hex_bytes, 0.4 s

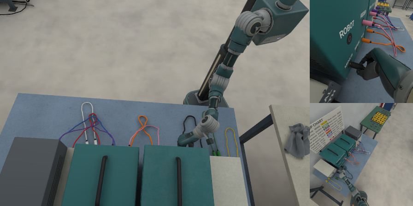R 233 1048 279, -1 86 -52, -100 1 4, 6, tips 15 33 124, 15 62 125, 7 45 63, -10 43 56, -22 42 51. Base. Camera 1108, 7 87 49, 100 -8 0

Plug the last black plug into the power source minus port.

84B7F282B800800800FFF8008008008008008008008008008008008008008008007FE8017FD
